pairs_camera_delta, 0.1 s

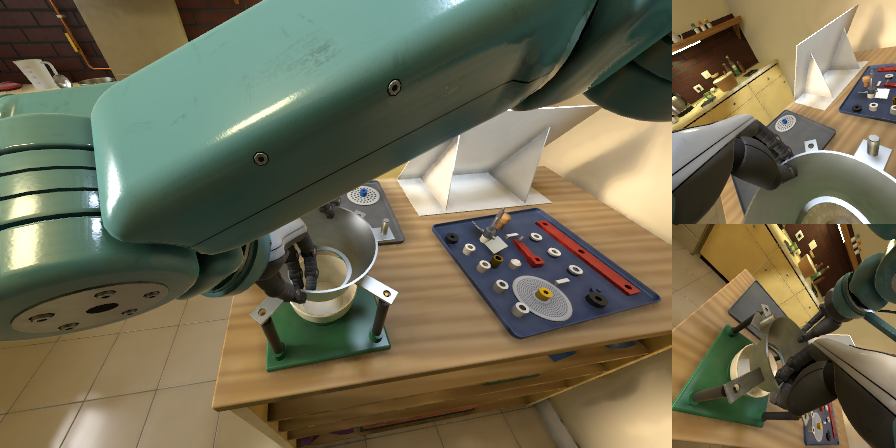R -44 80 299, 26 75 61, 21 -66 72, 1, tips 15 37 124, 24 54 125, 6 52 125. L -10 -26 410, 26 75 61, -21 66 -72, 0, tips 15 -40 124, 23 -52 126, 7 -51 124. Base. Camera 1299, 0 -74 -67

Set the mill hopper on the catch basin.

R: position x=+0 y=+7 z=+5 rotation rx=-0.3 ry=-0.1 rz=+0.1 grip=-1 thumb thumb_x=+0 thumb_y=+19 thumb_z=-8 index index_x=-2 index_y=-10 index_z=-4 middle middle_x=+0 middle_y=-7 middle_z=-3 | L: position x=-1 y=+6 z=+5 rotation rx=+0.1 ry=+0.0 rz=+0.0 thumb thumb_x=+2 thumb_y=-16 thumb_z=-7 index index_x=-2 index_y=+12 index_z=-5 middle middle_x=+0 middle_y=+3 middle_z=-2 | base forward=+0 left=+0 turn_left=+0.0
